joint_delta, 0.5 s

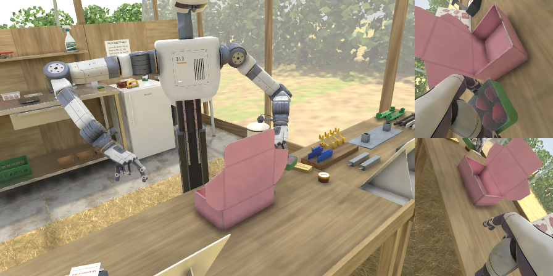R joints 89 78 -125 108 -58 23 112, 439 -312 139, 12 4 -99, 43 90 9, 96, tips 15 -12 123, 24 104 125, 6 106 125, -10 40 67, -22 39 60. L joints -11 48 -7 121 43 -55 -27, 441 298 119, 23 21 -95, -67 74 0, 84, tips 15 4 125, 23 -97 126, 6 -93 125, -10 -42 56, -22 -42 51. Torso joints 819. Base. Camera 1471 -194 669, -92 17 -36, 21 98 -7

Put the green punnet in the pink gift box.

R500500500500500500500500t500500500i500502499m500500500r500500500l500500500 L670386339466450411465485t500494501i500500500m500507500r500500501l501501501 B500500500
